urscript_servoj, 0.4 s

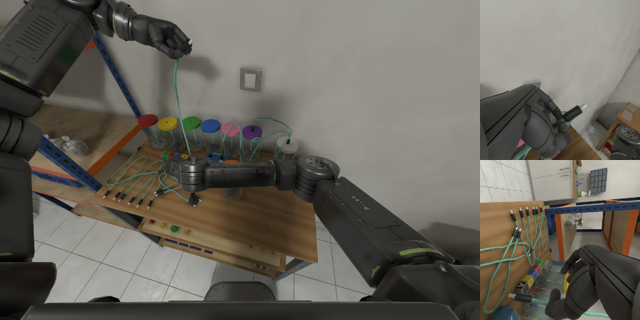R joints 67 0 -88 95 18 -61 10, 487 203 221, 68 -4 -73, 13 99 7, 15, tips 14 20 91, 14 59 91, 5 36 62, -8 34 55, -18 33 50. L joints 99 41 -70 66 135 -77 17, 560 127 551, -47 -67 -57, -82 57 0, 0, tips 15 -30 90, 16 -44 92, 6 -38 52, -8 -37 47, -19 -36 43. Torso joints 855. Base. Head 0 49. Camera 133 2 672, 66 0 -75, 0 -100 0
servoj([1.1765, 0.0055, -1.5436, 1.6641, 0.3172, -1.0595, 0.1812]) # right
rq_move(206) # right
set_thumb([0.014, 0.020, 0.091]) # right
set_index([0.014, 0.059, 0.091]) # right
set_middle([0.005, 0.036, 0.062]) # right
set_ring([-0.008, 0.034, 0.055]) # right
set_little([-0.018, 0.033, 0.050]) # right
servoj([1.7291, 0.7162, -1.2131, 1.1598, 2.3615, -1.3403, 0.2969]) # left
rq_move(255) # left
set_thumb([0.015, -0.030, 0.090]) # left
set_index([0.016, -0.044, 0.092]) # left
set_middle([0.006, -0.038, 0.052]) # left
set_ring([-0.008, -0.037, 0.047]) # left
set_little([-0.019, -0.036, 0.043]) # left
set_torso([0.855])
set_base([0.000, 0.000, 0.0000])
set_head([-0.0012, 0.8489])

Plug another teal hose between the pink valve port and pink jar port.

servoj([1.2360, -0.0564, -1.5822, 1.5624, 0.4333, -1.1256, 0.0638]) # right
set_index([0.013, 0.060, 0.091]) # right
set_middle([0.006, 0.036, 0.062]) # right
set_little([-0.018, 0.033, 0.049]) # right
set_thumb([0.016, -0.045, 0.082]) # left
set_index([0.019, -0.030, 0.082]) # left
set_head([0.0012, 0.8482])
